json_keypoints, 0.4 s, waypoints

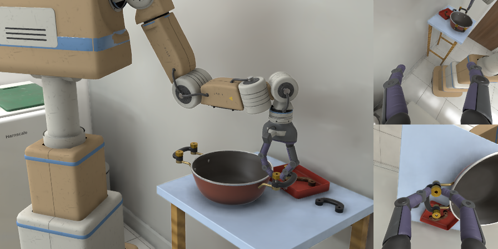R -14 -661 923, 0 0 -100, 31 95 0, 17, tips 0 -16 145, 0 17 146. L 360 96 1129, -9 -74 -66, -98 -5 19, 126, tips 0 75 146, 0 -74 147. Base. Camera -1151 -808 1459, 89 31 -33, 33 -94 -1
{"right": {"points": [-14.4, -661.0, 1043.5, -20.2, -678.6, 923.5, -8.7, -643.2, 923.5], "thumb": [0.0, -16.4, 145.4], "index": [0.0, 17.4, 145.9]}, "left": {"points": [371.5, 185.6, 1208.6, 288.5, 92.9, 1143.3, 431.8, 99.6, 1115.2], "thumb": [0.0, 74.6, 146.0], "index": [0.0, -74.1, 146.5]}, "base": [0.0, 0.0, 0.000]}

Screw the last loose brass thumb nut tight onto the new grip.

{"right": {"points": [-13.7, -660.9, 1042.2, -17.2, -671.4, 922.2, -10.3, -650.3, 922.3], "thumb": [0.0, -0.7, 138.7], "index": [0.0, -6.8, 135.6]}, "left": {"points": [371.4, 185.4, 1208.5, 288.5, 92.7, 1143.2, 431.7, 99.4, 1115.2]}, "base": [0.3, 0.1, 0.000]}
